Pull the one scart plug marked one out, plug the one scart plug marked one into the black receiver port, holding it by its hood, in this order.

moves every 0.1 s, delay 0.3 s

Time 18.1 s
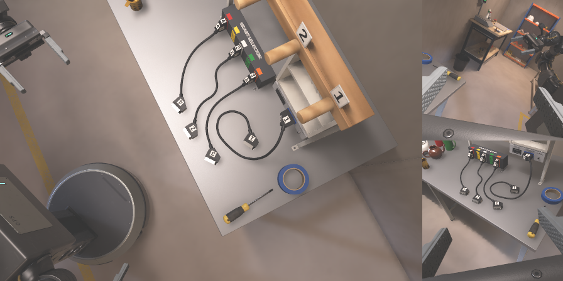C581 R469689198533551579594488469110e457699102 L405675312569511429432477430110e314715362

hold
B501500496
B505500486
B510500471
R502501500 B515499458
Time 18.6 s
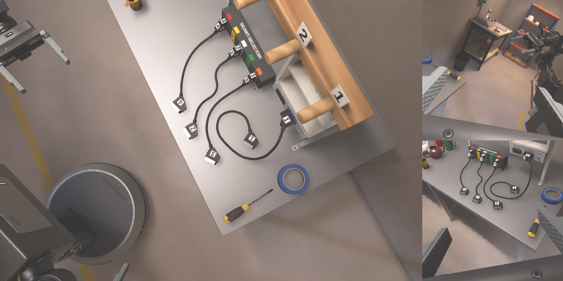C581 R469689198533551579594488469110e457699102 L405675312569511429432477430110e314715362

R502501499 L503501500 B519499446
L503500499 B522499438
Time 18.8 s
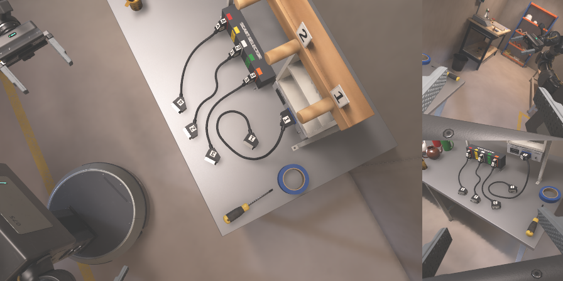C581 R469688195535551579593487467110e455699101 L408675311567511427430477432110e317715363

B524498431
B525498428
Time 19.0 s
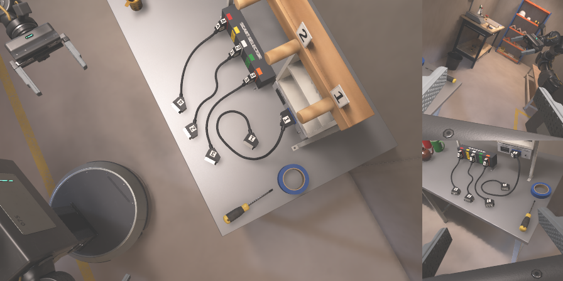C581 R471689189541551576591487460110e450700096 L418675309562511422425477438110e328715367

R500500499 L500500499 B525498428
B524498432
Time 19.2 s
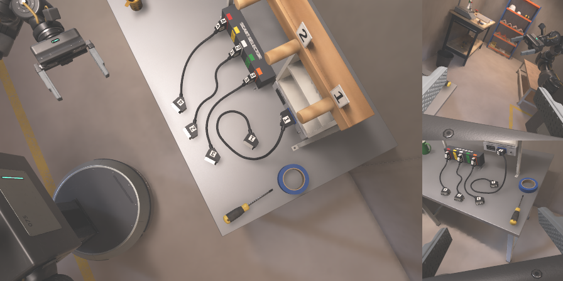C581 R472689177550551570585488449110e438700087 L435675303551511415418477448110e357715373

B523499436
B520499444
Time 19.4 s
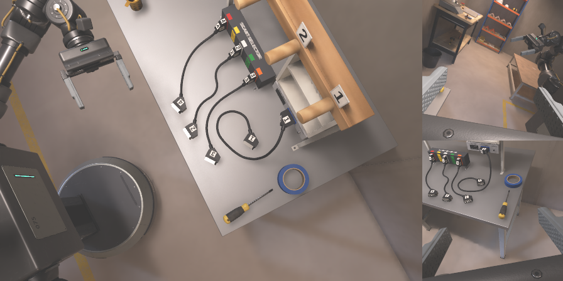C581 R471689169556551566580488442110e432700084 L446675297544511411414477455110e369715374

B516499453
B512499464
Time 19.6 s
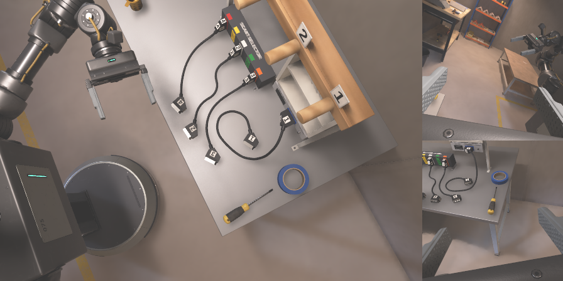C581 R470689158563551558572488432110e417700077 L461675288532511406409477466110e399715373

R499499501 L498499501 B507500479
hold
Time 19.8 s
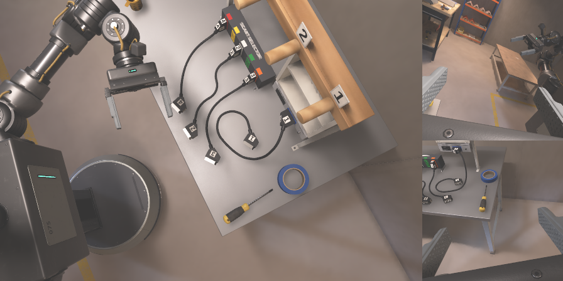C581 R468689152567551554568488428110e413700075 L467675283526511404407477472110e407715372

R499499502
hold
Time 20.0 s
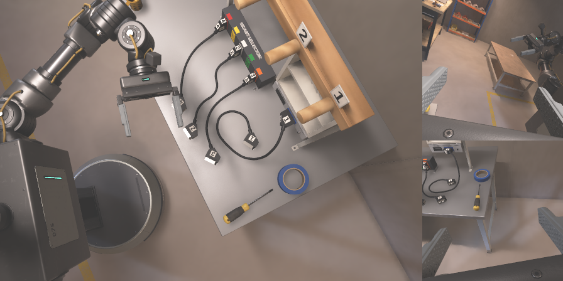C581 R467689148569551551565488425110e407700074 L472675279522511403406477476110e418715370

hold
hold
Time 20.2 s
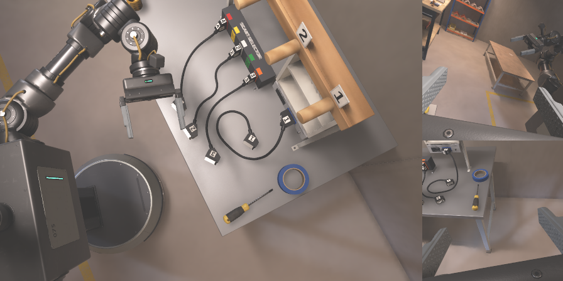C581 R467689148570551551564488424110e406699073 L472675279521511403406477476110e421715370

L504504501499497502500
L508508503498494504496
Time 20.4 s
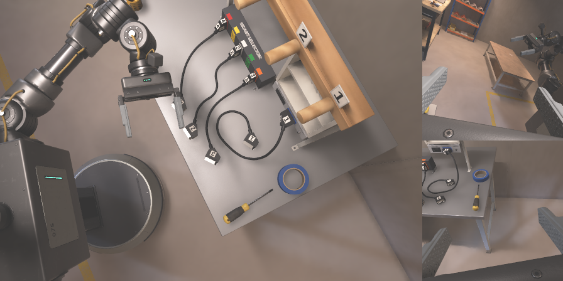C581 R467688148570551551564487424110e406699073 L472675279522511403406477476110e420715370

L512513505498490506500
L516517506497487508493
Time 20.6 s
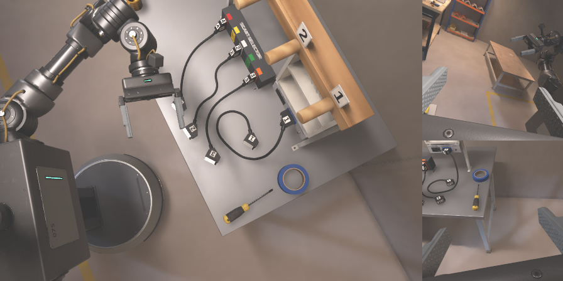C581 R467689148570551551564488424110e406699073 L473675279523511403406476475110e420715370

L519518506496486509500
L520520507495485509497
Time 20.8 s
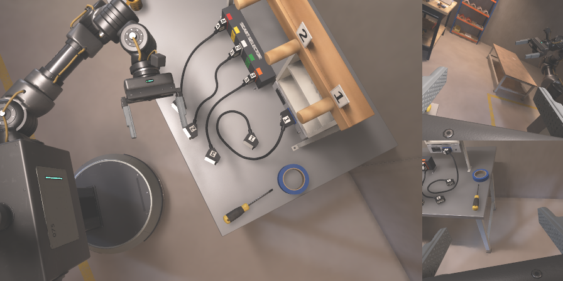C581 R467689148570551551564488424110e406699073 L475677280527510404408473471108e420716370

L519520507495485509500
L519520507495485509497
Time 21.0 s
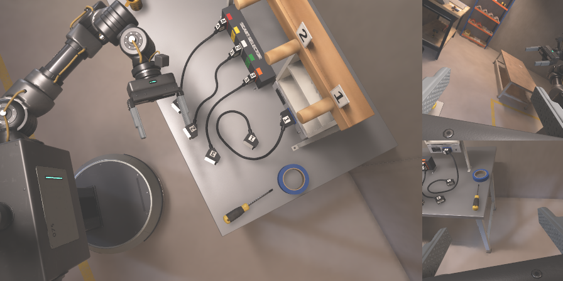C581 R467689148570551551564488424110e406699073 L479682281539510408415464461103e417721371

L520520507494484508500
L520520507493484508497
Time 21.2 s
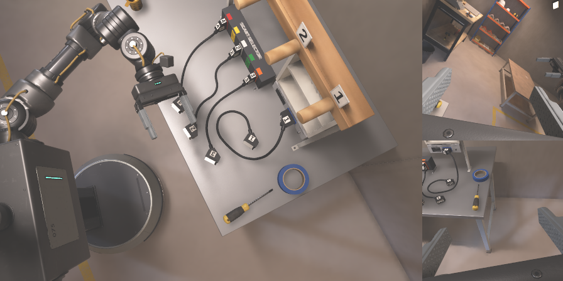C581 R467689148570551551564488424110e406699073 L483686283546509412421459455100e416723372

L519520508493485508500
L519520508493485507497
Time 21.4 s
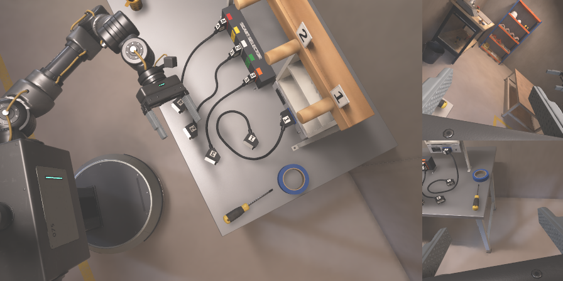C581 R467689148570551551564488424110e406699073 L487690284555509417429452448097e415726372

L519520508492485507500
L519520508492485506497
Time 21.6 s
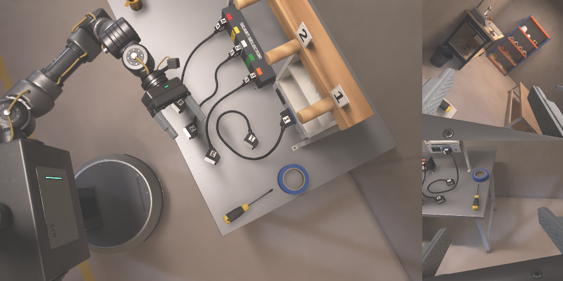C581 R467689148570551551564488424110e406699073 L491694286564508424439445443094e414729372

L519520508492485506500
L519520508491485506497
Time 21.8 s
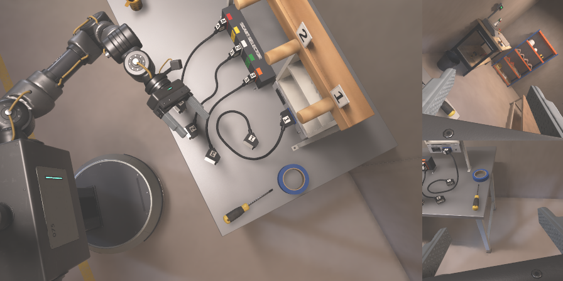C581 R467689148570551551564488424110e406699073 L496700288574507433451437440091e414734371

L519520508491484505500
L518520509491485504497
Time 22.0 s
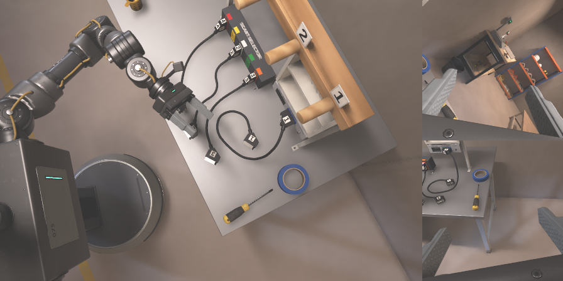C581 R467689148570551551564488424110e406699073 L499703290579507439458433439088e414736370

L518520509490485504500
L519520509490484504497
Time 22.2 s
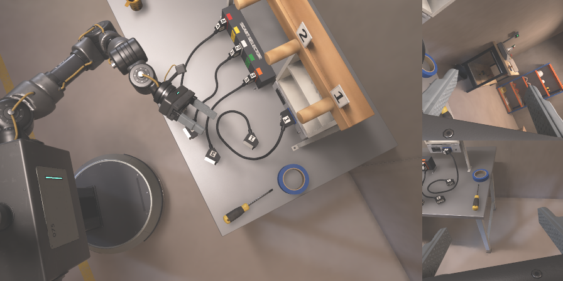C581 R467689148570551551564488424110e406699073 L505708292586506450471426440085e415742367

L518520509490485503500
L518520509490485502497
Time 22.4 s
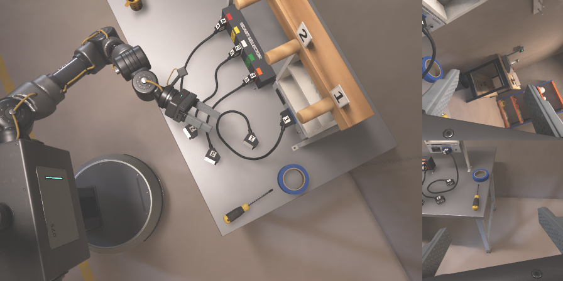C581 R467689148570551551564488424110e406699073 L509713294591505460479420443082e415747364

L518520509489485501500
L517520509489485501497
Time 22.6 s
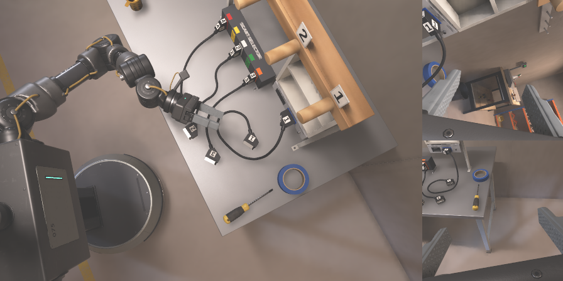C581 R467689148570551551564488424110e406699073 L512716296594505467486417446079e416750362

L517520509490484500500
L517519510490484500497
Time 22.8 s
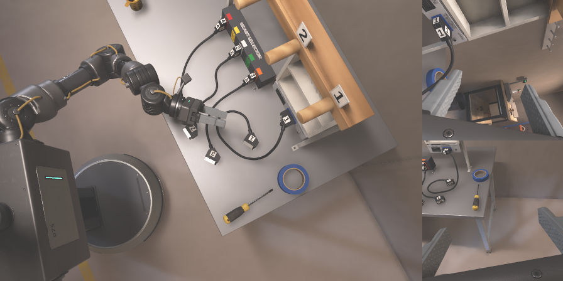C581 R467689148570551551564488424110e406699073 L515720298597504478493413452076e417757357

L517520510489485499500
L517520510489484498497
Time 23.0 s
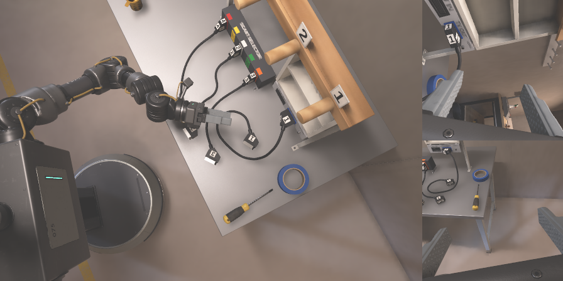C581 R467689148570551550564488424110e406699073 L519725300599503488498409459073e417765350

L516520511490484498500
L516520511490484497497
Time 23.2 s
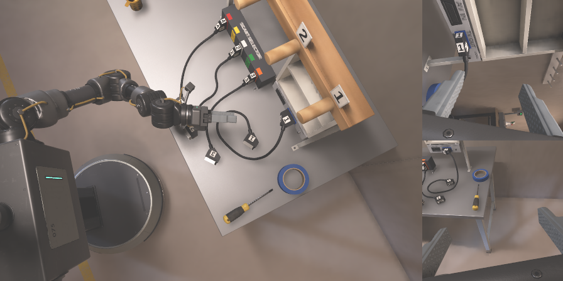C581 R467689148570551550564488424110e406699073 L523729302600503499503406466070e417773341

L517520511490484496500
L516520510490484496497
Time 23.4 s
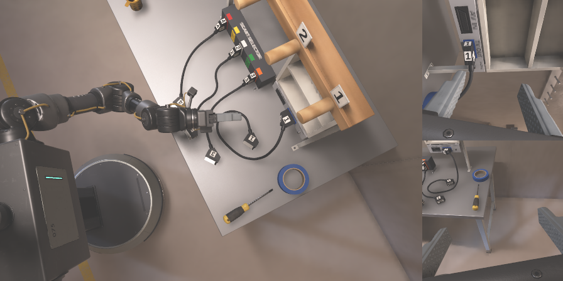C581 R467689148570551550564488424110e406699073 L527735304599503513506403476067e419780327

L515519510491484496500
L514517509492485496500
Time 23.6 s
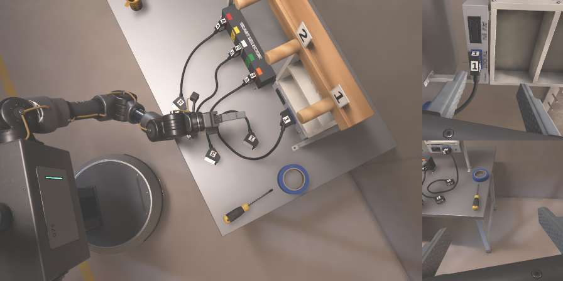C581 R467689148570551550564488424110e406699073 L531740307597501523505401485064e421781319

L511512507494489496500
L507508505496492497500
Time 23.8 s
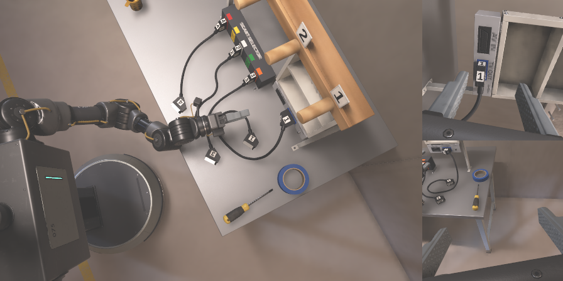C581 R467689148570551550564488424110e406699073 L534744308595501532504400491061e423782315

L503504503
L501500501499498499500
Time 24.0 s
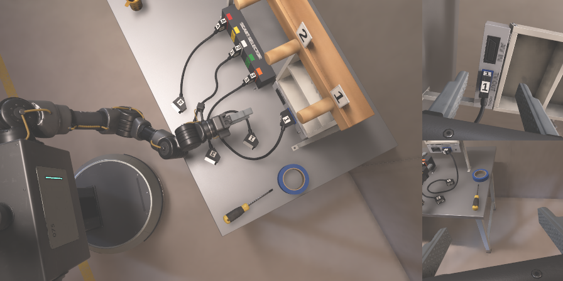C581 R467689148570551550564488424110e406699073 L537748310591500542501400498061e426781306

hold
L500499500500500500500
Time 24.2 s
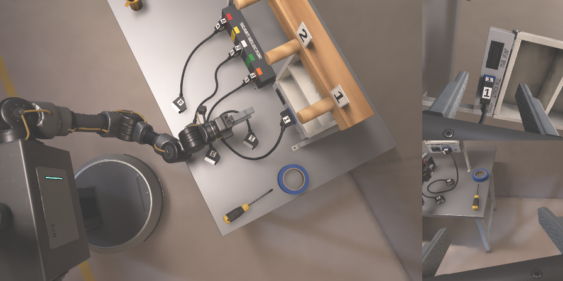C581 R467689148570551550564488424110e406699073 L538749311589500545500400500061e427781304

L501499500500500500495
L508499498500500500500
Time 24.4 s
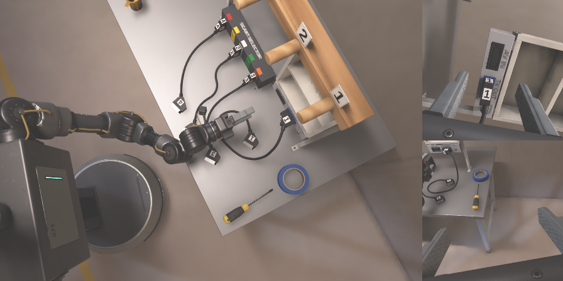C581 R467689148570551551564488424110e406699073 L538749311589500546500400500061e427781303

L517499495500500500491
L527500491
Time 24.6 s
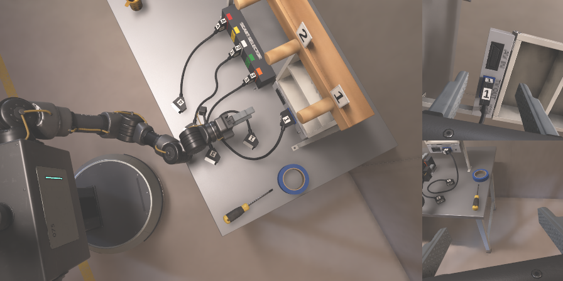C581 R467689148570551551564488424110e406699073 L538749311589500546500400500061e427781303

L534499489500500500493
L536499489
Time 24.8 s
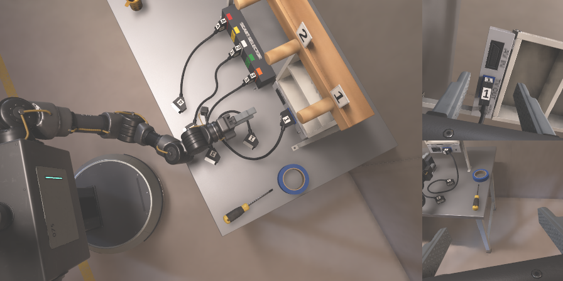C581 R467688148570551551564488424110e406699073 L540749310589500546500400500049e428780303

L533499491500501501496
L526499494
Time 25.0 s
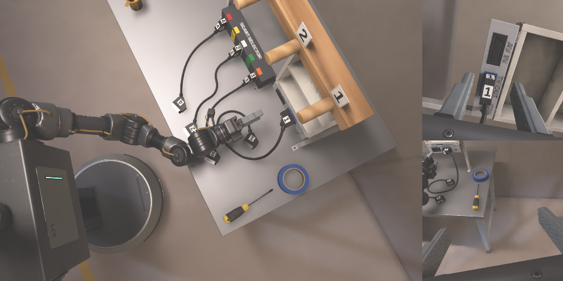C581 R467689148570551550564488424110e406699073 L547749308589500546500400500041e432777300

L519499498500500500497
L516500500
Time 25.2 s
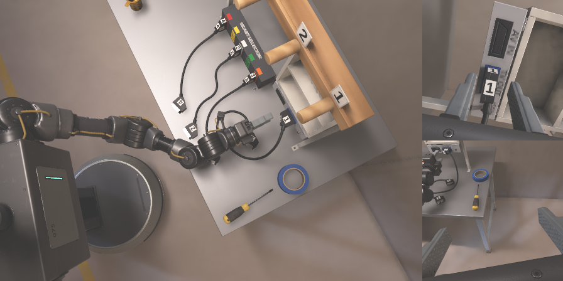C581 R467689148570551550564488424110e406699073 L555748306589500546500400500036e437772296

L516499501
L516500502
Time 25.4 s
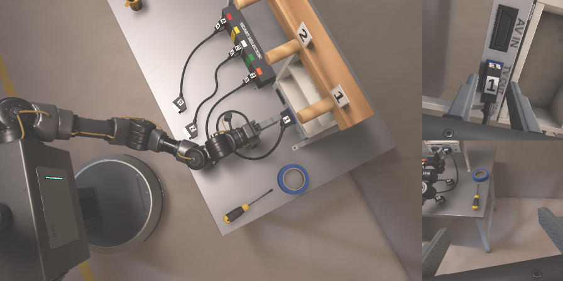C581 R467689148570551550564488424110e406699073 L560748306589500546500400500033e441767294

L513500502
L507500501
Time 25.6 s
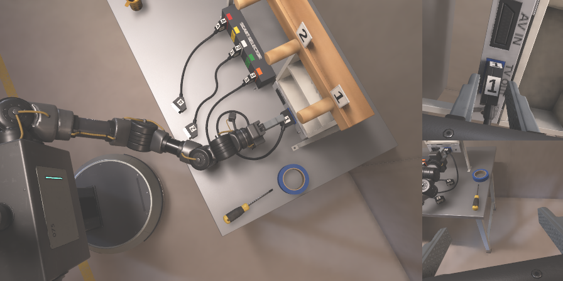C581 R467689148570551550564488424110e406699073 L564748306589500546500400500033e443764293

L502500500499500500497
hold
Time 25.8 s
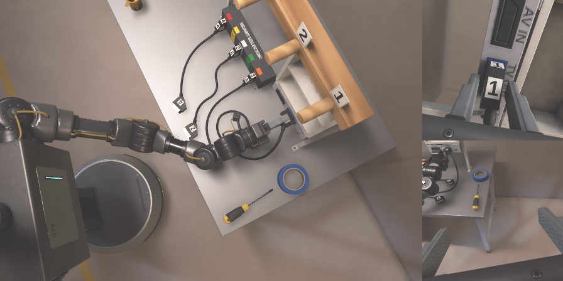C581 R467689148570551551564488424110e406699073 L568748306589500546500400500033e446759291

hold
L500500500500500500478
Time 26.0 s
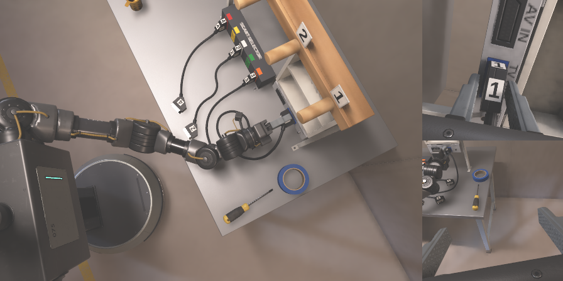C581 R467689148570551551564488424110e406699073 L568748306589500546500400500033e447758291

hold
hold
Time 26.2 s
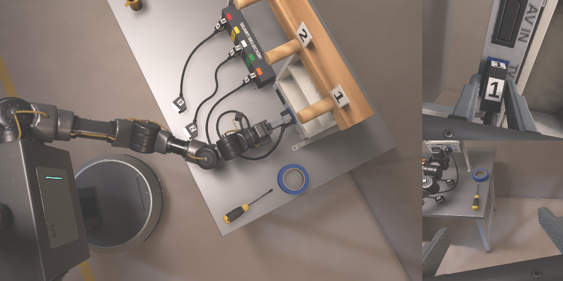C581 R467689148570551551564488424110e406699073 L568748306589500546500400500030e447758291

hold
hold
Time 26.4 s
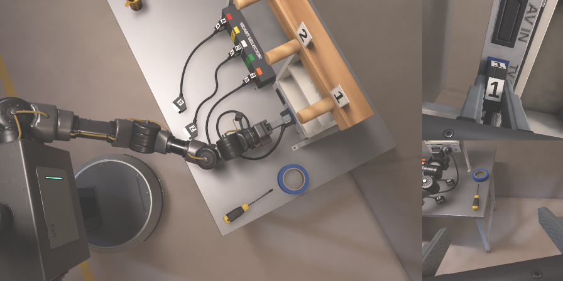C581 R467689148570551551564488424110e406699073 L568748306589500546500400500019e447758291

L498500499
L495500498
L493500497
L491500496
L489500495
